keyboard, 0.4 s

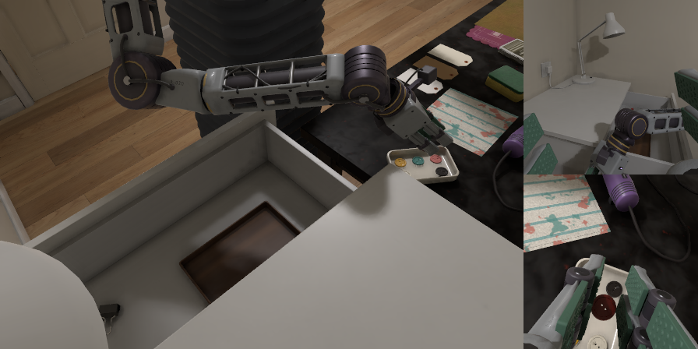R 283 571 564, 67 74 9, 14 0 -99, 23. L 341 223 721, -58 7 -81, -78 -35 52, 112. Camera 669, -7 75 65, 100 9 0

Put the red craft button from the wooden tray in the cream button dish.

R> d1 f8 w1 x3
